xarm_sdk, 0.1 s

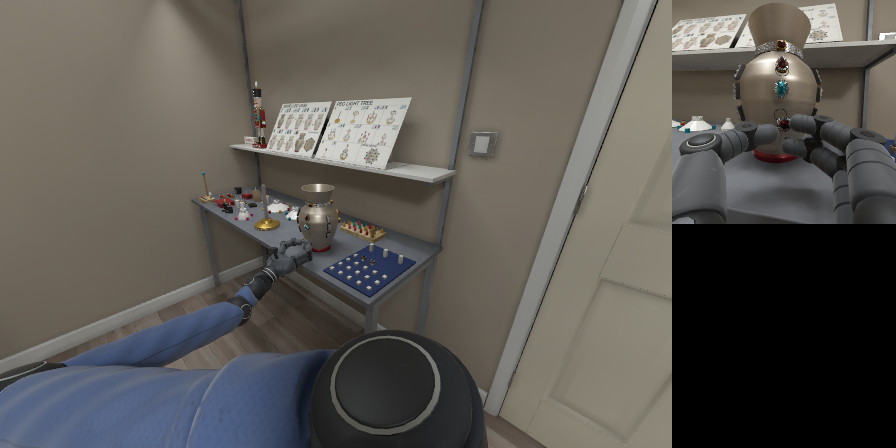R 481 -927 824, -28 -92 26, -96 28 -3, 7, tips 0 -18 159, 15 15 161, -15 9 160. Base. Head -72 22. Camera 84 -93 1284, 28 -88 -38, -95 -31 0
arm.set_servo_cartesian([481.3, -926.6, 823.7, -6.1, -74.6, 79.3])
arm.set_gripper_position(40)
arm.move_thumb(0.0, -17.6, 158.9)
arm.move_index(15.2, 15.4, 160.8)
arm.move_middle(-15.2, 8.6, 159.5)
base.move(0.0, 0.0, 0.0)
head.move(-72.2, 22.3)

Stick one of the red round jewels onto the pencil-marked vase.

arm.set_servo_cartesian([481.1, -931.4, 825.3, -6.2, -74.6, 79.4])
arm.set_gripper_position(0)
arm.move_thumb(0.0, -15.2, 157.8)
arm.move_index(15.2, 12.3, 159.2)
arm.move_middle(-15.2, 9.0, 159.5)
head.move(-72.1, 22.4)
